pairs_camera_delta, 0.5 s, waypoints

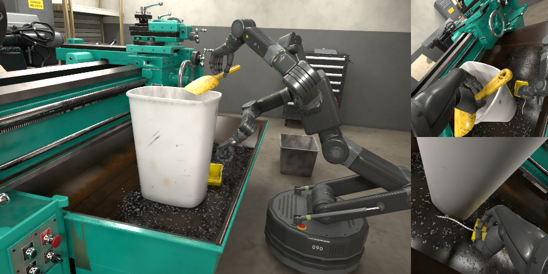R 93 133 1594, -7 98 20, -97 -11 21, 0, tips 18 36 106, 20 54 108, 7 44 64, -10 42 58, -22 41 52. L 72 -271 1309, -8 90 44, 62 39 -68, 18, tips 12 -30 124, 20 -62 126, 4 -63 126, -13 -61 122, -28 -58 109. Camera 1141, 4 -95 -32

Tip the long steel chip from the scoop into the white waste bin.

R: position x=-17 y=-120 z=+50 rotation rx=-4.2 ry=-9.7 rz=-2.6 grip=+1 thumb thumb_x=+0 thumb_y=+6 thumb_z=-3 index index_x=+0 index_y=-6 index_z=-4 middle middle_x=+0 middle_y=+1 middle_z=-1 ring ring_x=-1 ring_y=+0 ring_z=-1 little little_x=+0 little_y=+1 little_z=-1 | L: position x=+65 y=-43 z=-36 rotation rx=+27.7 ry=-4.0 rz=-11.6 grip=-15 thumb thumb_x=+3 thumb_y=-33 thumb_z=-14 index index_x=-1 index_y=+22 index_z=-9 middle middle_x=+0 middle_y=+9 middle_z=-4 ring ring_x=+1 ring_y=+7 ring_z=-2 little little_x=+0 little_y=-1 little_z=+0
